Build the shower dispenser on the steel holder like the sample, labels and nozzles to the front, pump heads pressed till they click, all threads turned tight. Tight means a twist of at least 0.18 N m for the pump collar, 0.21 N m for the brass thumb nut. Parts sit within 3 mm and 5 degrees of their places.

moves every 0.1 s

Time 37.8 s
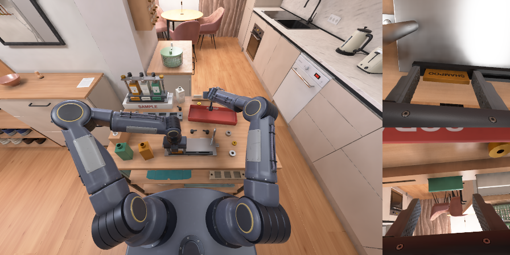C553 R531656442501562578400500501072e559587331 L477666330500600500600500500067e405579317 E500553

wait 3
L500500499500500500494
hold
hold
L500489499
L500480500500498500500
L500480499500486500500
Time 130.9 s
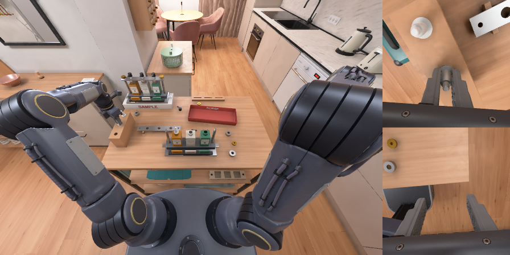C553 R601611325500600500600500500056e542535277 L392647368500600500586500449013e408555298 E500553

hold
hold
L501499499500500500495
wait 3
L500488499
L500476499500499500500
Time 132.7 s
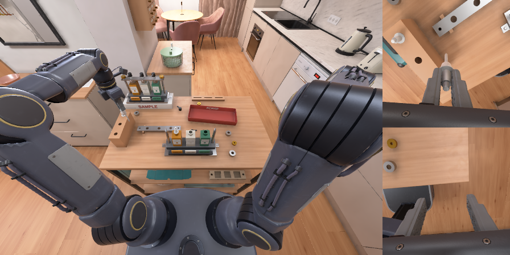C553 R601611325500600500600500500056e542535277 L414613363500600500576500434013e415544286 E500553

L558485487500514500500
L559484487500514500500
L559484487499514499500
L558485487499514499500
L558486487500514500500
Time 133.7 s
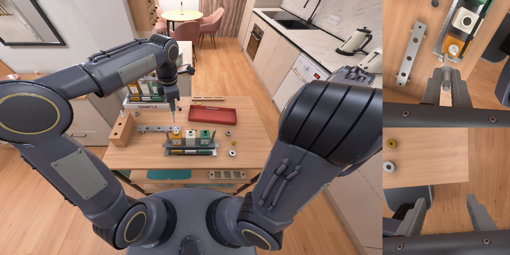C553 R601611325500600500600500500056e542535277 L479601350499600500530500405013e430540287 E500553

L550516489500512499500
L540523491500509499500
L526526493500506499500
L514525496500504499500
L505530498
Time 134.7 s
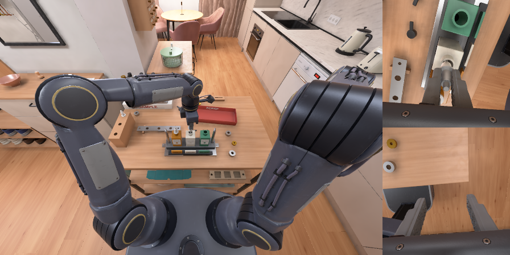C553 R601611325500600500600500500056e542535277 L495628346500600499518499402013e439544297 E500553

hold
hold
L499502498501500500500
L499506497e498502502
L500507497
L500506498
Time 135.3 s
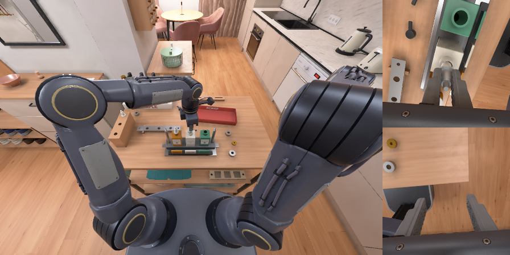C553 R601611325500600500600500500056e542535277 L496630345500600500518500402013e439545298 E500553

hold
L499500499
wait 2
L499505499
L499511499
L499512499
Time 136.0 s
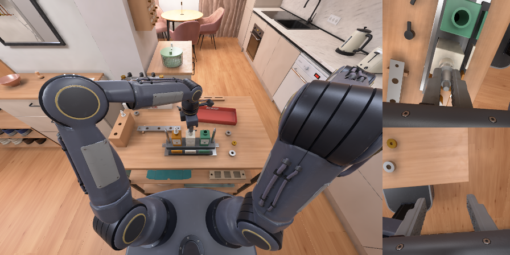C553 R601611325500600500600500500056e542535277 L495633346500600500518500402013e439545299 E500553

L499510498500500500513
hold
L499501499
hold
hold
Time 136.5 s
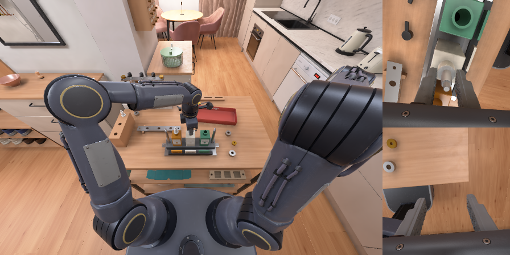C553 R601611325500600500600500500056e542535277 L495636345500600500518500402026e440546299 E500553

hold
L500499499
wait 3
L499488499
L497477499
L488471503501497500500
L475472508500494500500
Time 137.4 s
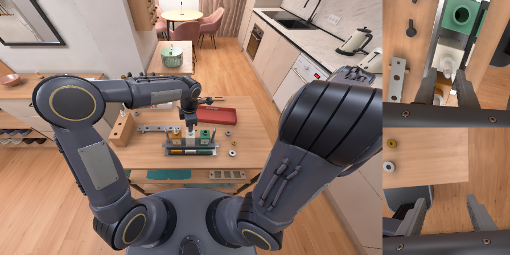C553 R601611325500600500600500500056e542535277 L493628346500600501519501402026e438544296 E500553

L459479514500491500500
L449488518500488500512
L444495520500487500500e478501494
L444500520500487500500
L444503520500487500500
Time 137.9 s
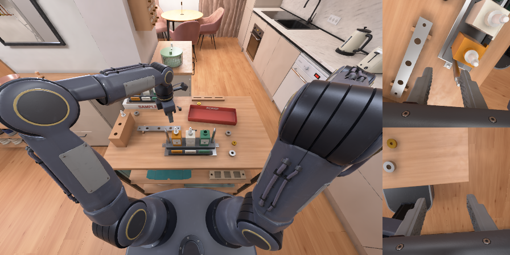C553 R601611325500600500600500500056e542535277 L467622356501600500540500408038e427543291 E500553

L446503519500487500500
L444504520500487500500
L445504520500487500500
L444505520500486501500
L445504520500487501500
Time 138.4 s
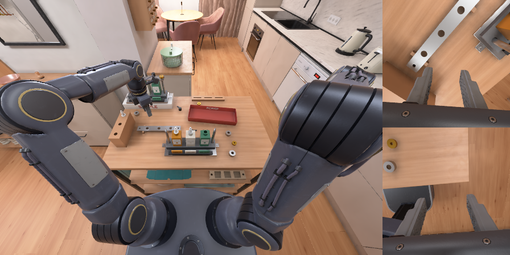C553 R601611325500600500600500500056e542535277 L437625368501600500561500421038e421546293 E500553

L444504520500487501500e487513514
L445504520501487500500e486516515
L444506520501487500500e487518518
L447507519500487501500e488521520
L452509517500488501500
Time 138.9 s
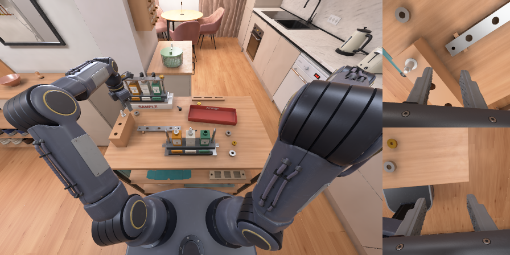C553 R601611325500600500600500500056e542535277 L407628379500600500579500439038e414555302 E500553

L458512514500490500500
L469510510501493500500
L479508507501495501500
L490504504
L497501501
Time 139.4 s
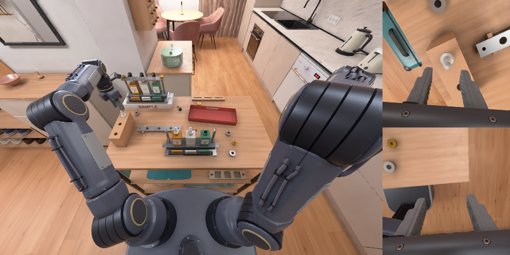C553 R601611325500600500600500500056e542535277 L391633385500600500586500449038e410564309 E500553

L500499499500500500500
hold
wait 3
L501499498
L502499498
hold
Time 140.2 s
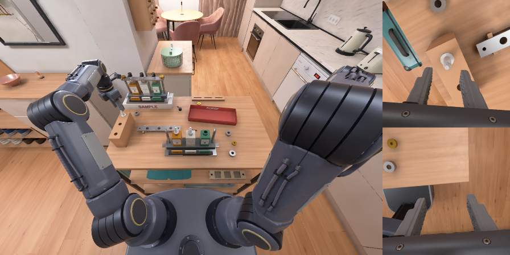C553 R601611325500600500600500500056e542535277 L392633385500600500586500449038e410564309 E500553

hold
L500499499
hold
L501504499
L502513499
L501521499
L501524499
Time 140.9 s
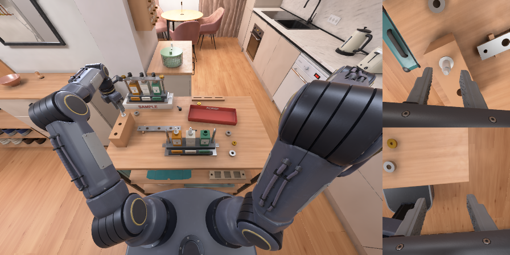C553 R601611325500600500600500500056e542535277 L392638385500600500586500449038e410565310 E500553

L501522499
L501517499
L500511499
hold
hold
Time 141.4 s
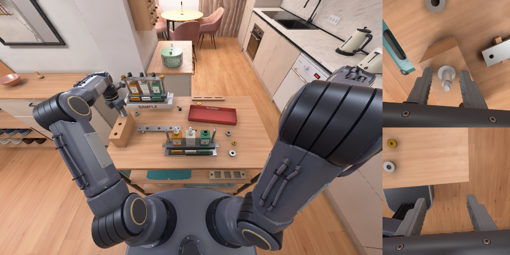C553 R601611325500600500600500500056e542535277 L392647385500600500586500449038e409567311 E500553

L501499499500500500471
hold
hold
hold
hold
hold
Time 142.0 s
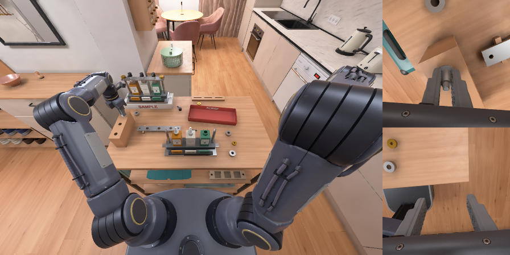C553 R601611325500600500600500500056e542535277 L392647385500600500586500449013e409567311 E500553

hold
hold
L500499499500500500495
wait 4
L501499499
hold
hold
hold
L500487499
L500474499
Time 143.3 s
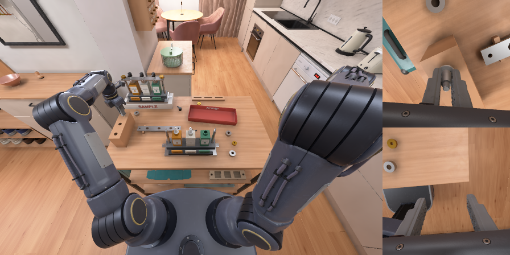C553 R601611325500600500600500500056e542535277 L392643385500600500586500449013e409567311 E500553

L501462498
L501455498
L500453499
L502458498
L510470495500503500500
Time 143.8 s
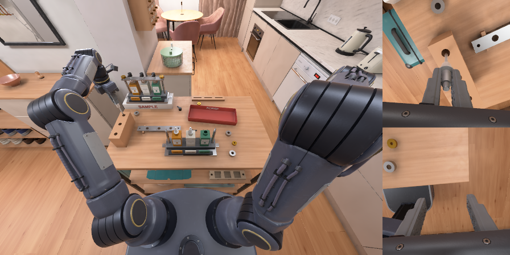C553 R601611325500600500600500500056e542535277 L393621385500600500586500449013e412562309 E500553

L521481492500506500500
L535488488500510500500
L547490484500513500500e508479480
L555490481500515500500
L558489480500516500500
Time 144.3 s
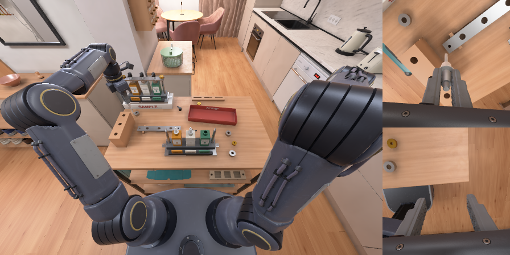C553 R601611325500600500600500500056e542535277 L416615377500600500572500430013e417552300 E500553

L560489481500517500500
L560490480500517500500
L560490480500517500500
L560489480500517499500
L560489480499517499500
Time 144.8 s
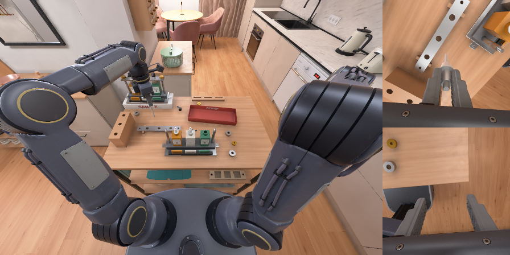C553 R601611325500600500600500500056e542535277 L449609367500600501545501411013e424544292 E500553

L559490480499517500500e512497500
L559490480500517500500e513499503
L561490479500517500500
L559491480500516499500
L560492480500517499500
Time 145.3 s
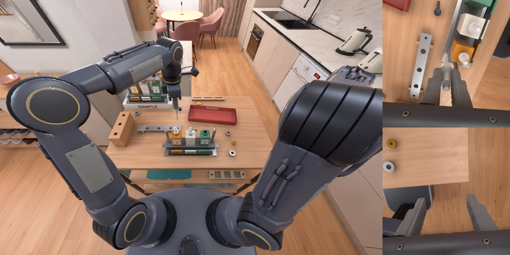C553 R601611325500600500600500500056e542535277 L482604356500600500515500401013e433543293 E500553

L560497480500517500500
L559503480500517500500
L553509482500515499500
L546515484500514499500
L532518489500509500500e516508512
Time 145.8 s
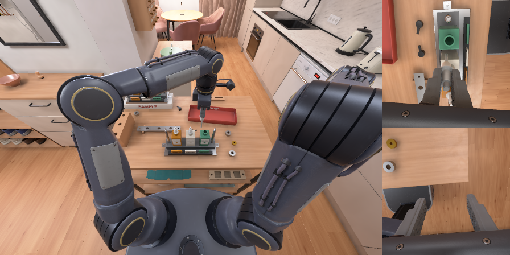C553 R601611325500600500600500500056e541535277 L511609347500600500486500401013e447545299 E500553

L519521493500505500500
L507529497500503499500
L501537498
L499535499
L499525499
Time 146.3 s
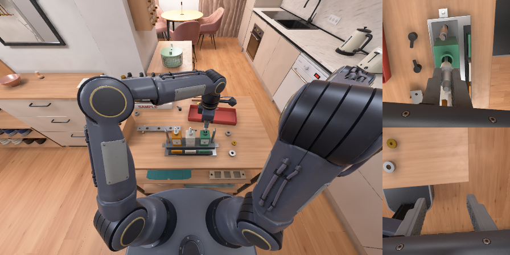C553 R601611325500600500600500500056e542535277 L515626346500600500482500402013e451548303 E500553

L499513499
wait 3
L499499499
hold
L498500499
hold
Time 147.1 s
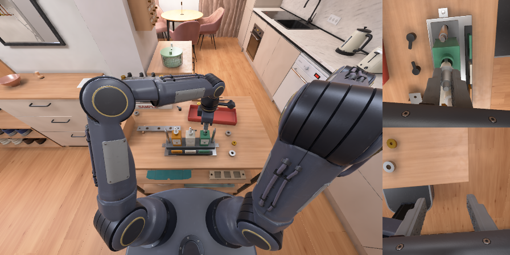C553 R601611325500600500600500500056e542535277 L514628346500600500482500402013e451549304 E500553

L498499499
hold
L499499499
hold
L501503498
L502506498
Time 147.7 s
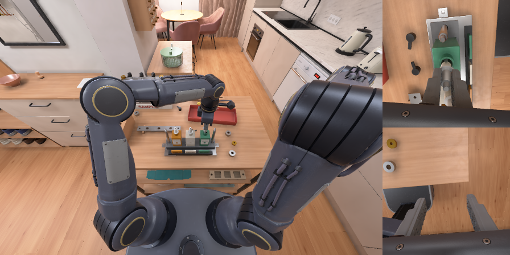C553 R601611325500600500600500500056e542535277 L515629345500600500482500402013e451549304 E500553

L501506498
L499505498
L499503499
L499501499
hold
hold
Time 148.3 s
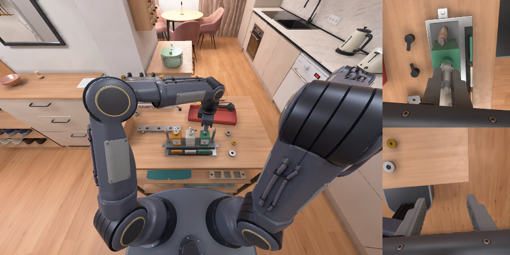C553 R601611325500600500600500500056e542535277 L515631345500600500482500402013e451549305 E500553

L499505499
L499511499
L499511499
L499509499500500499513
L500505499
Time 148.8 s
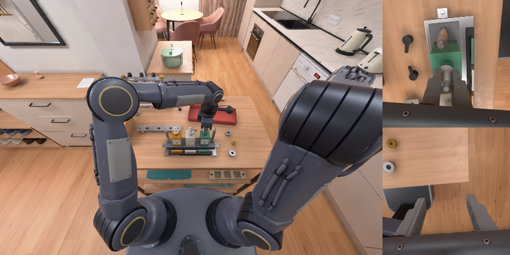C553 R601611325500600500600500500056e542535277 L515636345501600500482500402013e452550306 E500553

L499501498500500500500
hold
hold
hold
hold
hold
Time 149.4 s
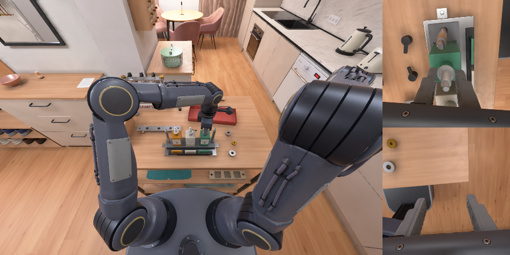C553 R601611325500600500600500500056e542535277 L515636345501600500482500402026e452551306 E500553

R492506499500492500503 L500487499
R484514500500482500500 L497476501500502500500
R475520502500471500500 L485473507500511502500
R467526503500464500500 L471477514501522504500e484500501
R463530504501459500500 L458485522500533507500e479504505
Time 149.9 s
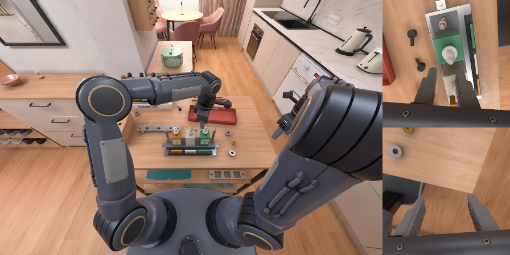C553 R591621327500600499592501539059e543534271 L508626349498600501465500406026e447549304 E500553

R461533503501456500500 L450495527499540509500e478506508
R460536503500455500500 L447503529498544509500
R460537504500456500500e508502506 L447510528497544509532
R460538504501456500500e502504514 L447514528495543510500
R462539503501456500500e498505521 L447517528494543510500
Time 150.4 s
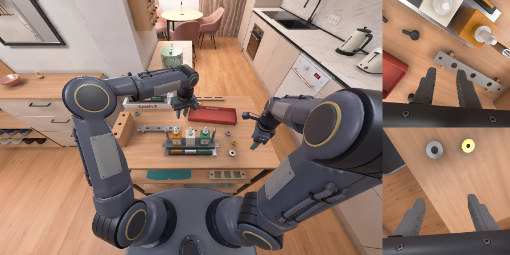C553 R569641329500600500531500595059e547534271 L480628365482598504410485460036e436554309 E500553

R466539503500460501500e496507526 L448518528493542510500
R470537502500466501500e495509528 L448518528492542511500
R477530501501475501500 L448518528490542511500
R485520501501484500500 L449518527489541511500
R493511500500491500500 L447518528488542512500
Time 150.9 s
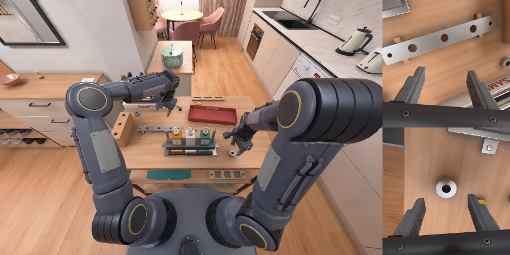C553 R555659331500600500474500597059e545538284 L452639381467594507414467539058e427562315 E500553

R498502499 L448517528487541512500
R500499499 L448518528486540512500
L448518528485539512500
L449518527483539512500e489527514
L451519527483537513500
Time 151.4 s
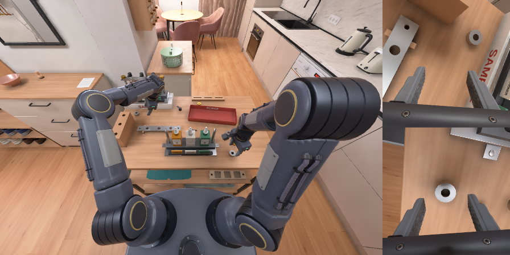C553 R555660331500600500472500596059e545538285 L423649397454588511473475593058e420574322 E500553

L455521525484533512500
L462520521485529510500
L471517516488522508500
L481512511492515506500
L491506506
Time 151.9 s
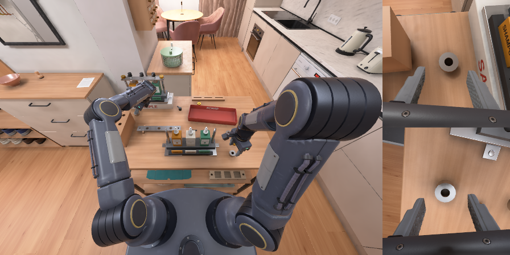C553 R555660331500600500472500596059e545538285 L404659407445582513522499598058e419586327 E500553

L498501501500502501500
hold
hold
L501499499500500500500
hold
R501504499
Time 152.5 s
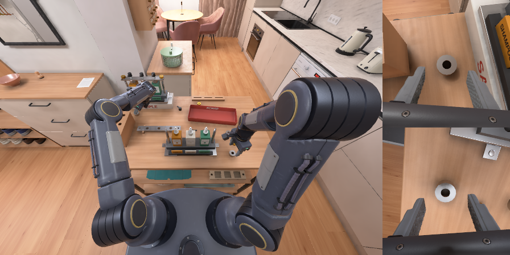C553 R555660331500600500472500596059e545538285 L404660408444582513523500597058e419586327 E500553

R501513499501500500500
R501519498
R501522498
R500520499
R500516499
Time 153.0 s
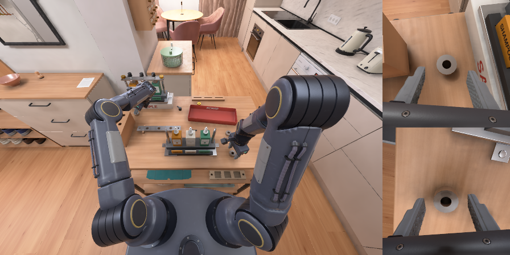C553 R555669330500600500472500596059e545542293 L404660408444582514523500597058e419586327 E500553

R500510498
hold
R500500499
hold
R500499500500500500468
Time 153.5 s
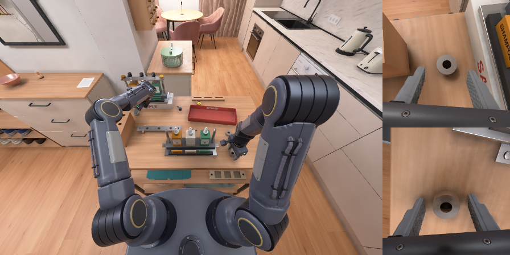C553 R555672330500600500472500596059e546544296 L404660408444582514523500597058e419586327 E500553

R500499499
hold
hold
hold
hold
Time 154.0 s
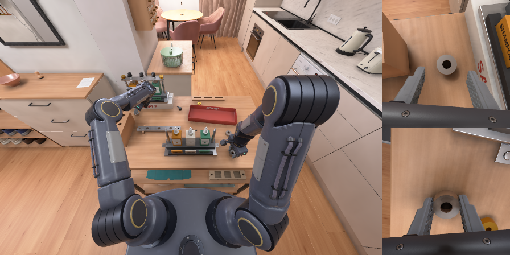C553 R555672330500600500472500596035e546544296 L404660408444582513523500597058e419586327 E500553

hold
hold
R501500499500500500490
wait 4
R498491500500497500500
R495481501500494500500e494491486
R490470503500489500500
R484462505500484500500
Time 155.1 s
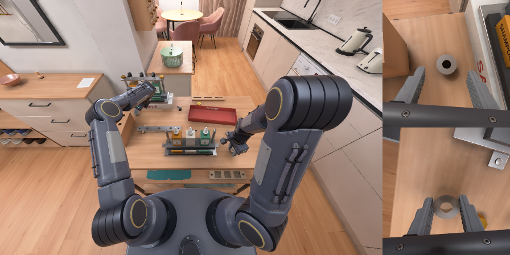C553 R553665331500600500463500593034e544540289 L404660408444582513523500597058e419586327 E500553

R481454506500481500500
R479448507500478500500
R478447507500476500500e510491470
R476448508500475500500
R472449510500471500500 L500499499
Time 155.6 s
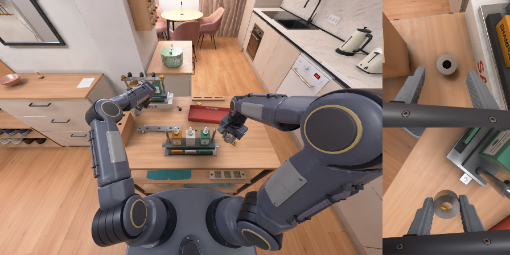C553 R541638336500600501428499570034e550534271 L404660408444582513523500597058e419587328 E500553

R468455511500467500500
R463466513500462500500
R461479513500460500500e483503513
R463492512500462500500
R468501510500467500500
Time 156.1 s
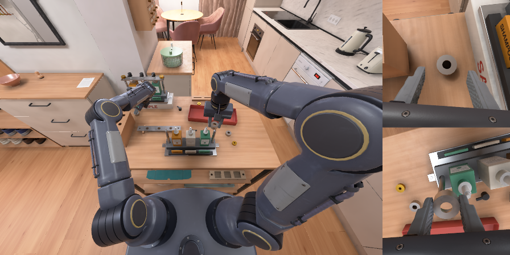C553 R522622343500600500400500508034e546534274 L404660408444582513523500597058e419586327 E500553

R478509507500476500500
R487514504500486501500
R494517501500494501500e500504513
R499518500
R501512499
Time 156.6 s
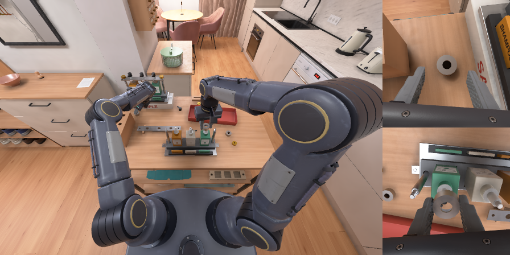C553 R514630345500600500402500482034e543537281 L404660408444582514523500597058e419586327 E500553

hold
hold
R501499499
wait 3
R501499499
hold
hold
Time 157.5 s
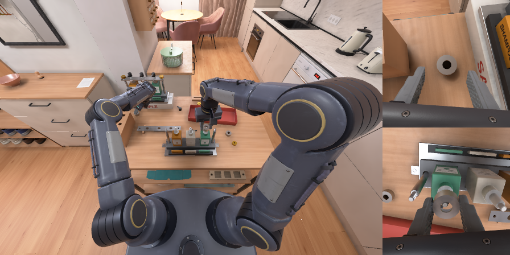C553 R515631345500600500402500483034e543537281 L404660408444582513523500597058e419586327 E500553

R502505497
R503509496e503501504
R502507497e504501504
hold
hold
hold
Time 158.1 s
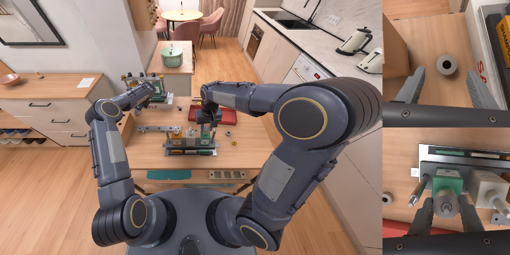C553 R515634345500600500402500483034e544537282 L404660408444582513523500597058e419586327 E500553

R501502499
R501505499
R500506499
R500504499
R500502499
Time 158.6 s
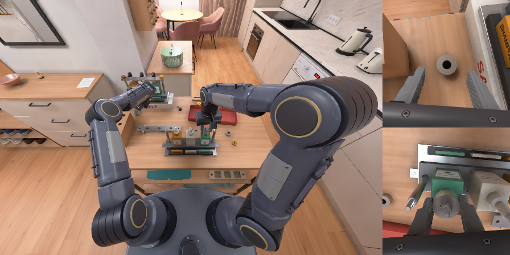C553 R515636345500600500402500483034e544538283 L404660408444582513523500597058e419586327 E500553

R501501499
R501502499
R501503499
hold
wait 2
R500500499
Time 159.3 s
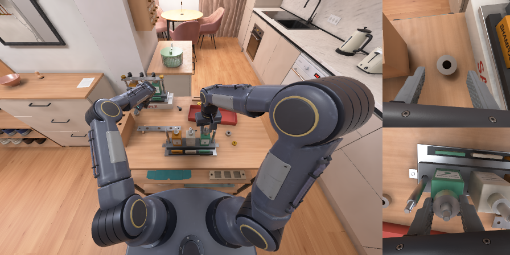C553 R515637345500600500402500483034e543538284 L404660408444582513523500597058e419586327 E500553

R500501499
hold
R501500499501504500500
R501501499501524500500
R501501499500546500500
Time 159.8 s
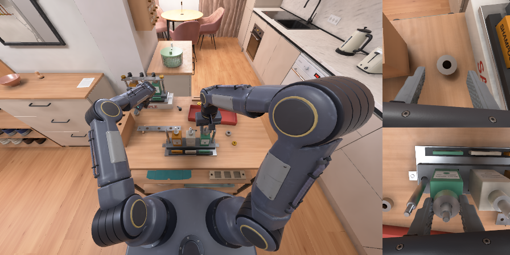C553 R515638345500600500400500498034e542538283 L404660408444582513523500597058e419586327 E500553

R500501499500556500500
R500501499500558500500
R501501499500558500500e479501495
R501501499500559500500
R501501499500558500500
